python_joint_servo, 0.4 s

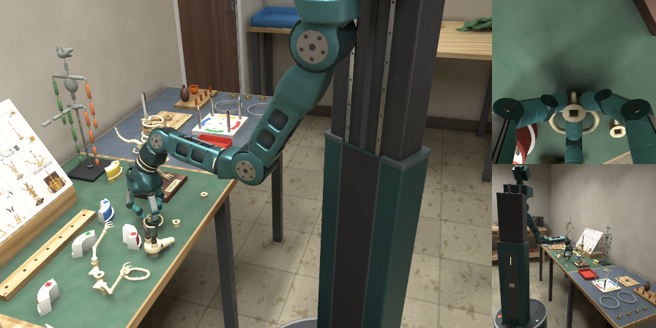R joints 68 22 77 21 -65 149, 297 -426 807, 2 4 -100, -78 63 1, 18, tips 0 -16 151, 14 8 151, -17 10 152. Torso joints 705. Base. Camera 753 608 1592, -53 -68 -50, -77 63 -4
arm.servo_j([1.185, 0.376, 1.341, 0.375, -1.139, 2.598])
arm.gripper.move(0.018)
arm.move_thumb(0.000, -0.016, 0.151)
arm.move_index(0.014, 0.008, 0.151)
arm.move_middle(-0.017, 0.010, 0.152)
torso.move(0.705)
base.move(0.000, 0.000, 0.000)

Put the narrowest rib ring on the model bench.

arm.servo_j([1.192, 0.386, 1.292, 0.394, -1.114, 2.586])
arm.gripper.move(0.005)
arm.move_thumb(0.000, -0.017, 0.151)
arm.move_index(0.015, 0.008, 0.151)
arm.move_middle(-0.018, 0.010, 0.152)
base.move(0.000, 0.000, 0.001)
